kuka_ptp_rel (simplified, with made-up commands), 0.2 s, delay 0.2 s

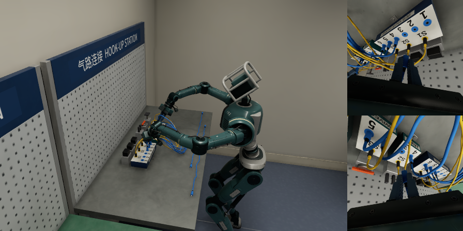R joints 100 31 -101 82 95 -51 0, 618 -74 168, 42 40 -81, -76 64 -8, 11. L joints 96 49 -94 79 105 -55 -23, 626 231 171, 43 -43 -79, 74 67 4, 12. Torso joints 353. Base. Camera 183 1665 1101, 17 -88 -44, -98 -20 3

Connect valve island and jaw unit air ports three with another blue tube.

R: PTP_REL {A1 -3.25, A2 -0.32, A3 -0.20, A4 -1.18, A5 -2.18, A6 4.01, A7 0.68}
R: GRIP(0.0)
L: PTP_REL {A1 -3.35, A2 -0.90, A3 -0.02, A4 -0.94, A5 -0.76, A6 3.58, A7 -0.76}
L: GRIP(0.2)
